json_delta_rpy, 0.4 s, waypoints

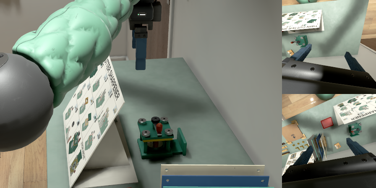R 722 -84 443, 0 0 -100, 0 100 0, 110. L 709 493 448, -1 0 -100, 20 98 0, 110. Camera 647 -1041 845, 8 88 -46, 100 -7 2

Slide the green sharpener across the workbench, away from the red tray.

{"right": {"position": {"x": -0.2, "y": 0.1, "z": 0.3}}, "left": {"position": {"x": 32.6, "y": -111.2, "z": -75.8}, "rotation": {"roll": 0.0, "pitch": -0.1, "yaw": -26.2}}}
